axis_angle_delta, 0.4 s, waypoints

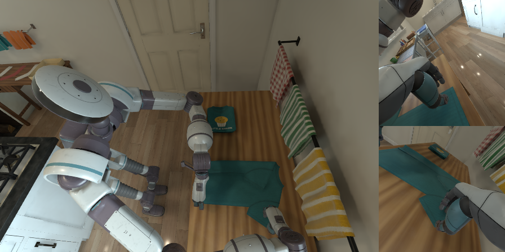R 867 -254 830, -1 0 -100, 0 100 0, 35, tips 21 30 153, 30 85 154, 5 86 154. L 520 -161 840, 1 0 -100, 0 100 0, 34, tips 21 -31 153, 30 -85 155, 6 -85 155. Base. Camera 610 -421 1886, -14 57 -81, 99 8 -12

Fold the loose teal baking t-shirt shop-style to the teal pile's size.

right position: 0.1 0.3 -2.8; rotation: 0.49 -0.52 0.70 0.7; gripper: 3.5; thumb: 0.0 -0.1 0.0; index: 0.0 0.0 0.1; middle: 0.0 -0.1 -0.1
left position: -0.2 0.1 -3.3; rotation: 0.78 0.62 0.00 0.5; gripper: 3.4; thumb: 0.0 0.0 0.0; index: 0.0 0.0 0.0; middle: 0.0 0.0 -0.1
base: 0.0 0.0 0.0
